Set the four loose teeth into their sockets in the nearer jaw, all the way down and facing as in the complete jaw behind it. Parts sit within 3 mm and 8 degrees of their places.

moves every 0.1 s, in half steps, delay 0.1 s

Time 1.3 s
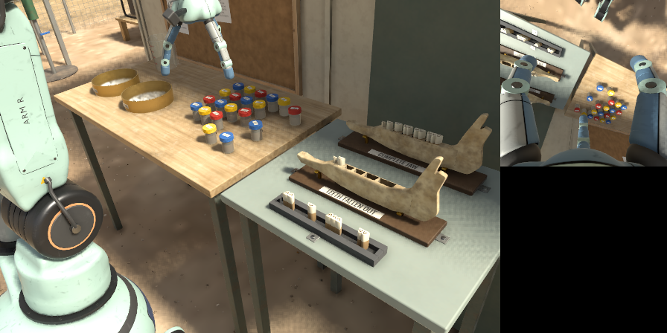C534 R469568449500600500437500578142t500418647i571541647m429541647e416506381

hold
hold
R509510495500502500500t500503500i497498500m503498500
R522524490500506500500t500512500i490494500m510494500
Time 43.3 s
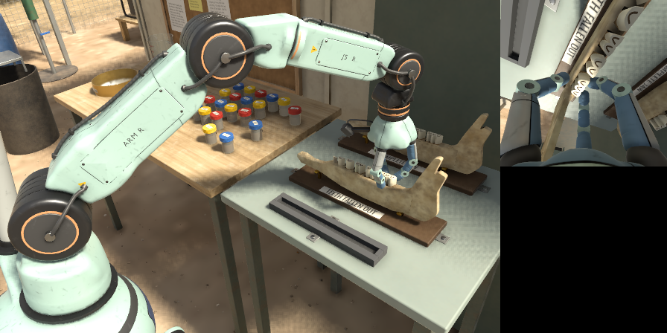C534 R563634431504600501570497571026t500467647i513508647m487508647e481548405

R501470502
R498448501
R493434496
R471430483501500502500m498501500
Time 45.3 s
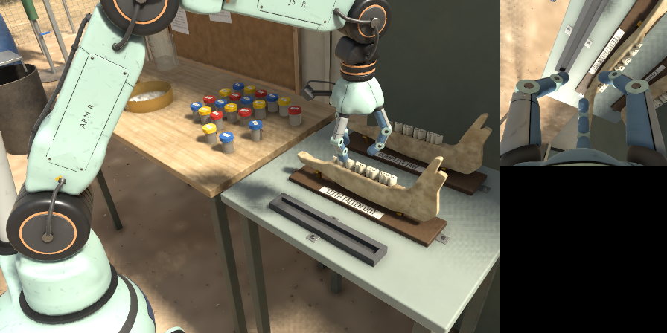C534 R540607419500600500570500571052t500466647i530517647m471517647e459523397

done
